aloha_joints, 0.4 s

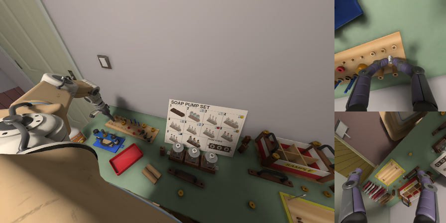R joints 157 46 -123 129 -79 43 104, 282 -314 356, 0 0 -100, 50 87 0, 126, tips 0 -74 146, 0 74 147. L joints 76 74 -119 44 -41 30 -16, 292 718 30, 19 0 -98, 2 100 0, 6, tips 0 12 146, 0 -11 146. Torso joints 466. Base. Head 38 42. Camera 89 53 622, 59 45 -67, 61 -79 0
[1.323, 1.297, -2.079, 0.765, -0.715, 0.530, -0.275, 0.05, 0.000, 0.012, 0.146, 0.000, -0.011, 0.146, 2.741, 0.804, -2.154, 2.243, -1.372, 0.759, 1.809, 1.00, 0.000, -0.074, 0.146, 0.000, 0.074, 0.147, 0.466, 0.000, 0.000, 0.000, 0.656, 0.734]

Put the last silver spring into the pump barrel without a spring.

[1.545, 1.431, -2.026, 1.034, -0.929, 0.310, -0.319, 0.00, 0.000, 0.003, 0.143, 0.000, 0.002, 0.140, 2.742, 0.805, -2.154, 2.244, -1.372, 0.759, 1.808, 1.00, 0.000, -0.074, 0.146, 0.000, 0.074, 0.147, 0.466, 0.000, 0.000, 0.000, 0.656, 0.734]
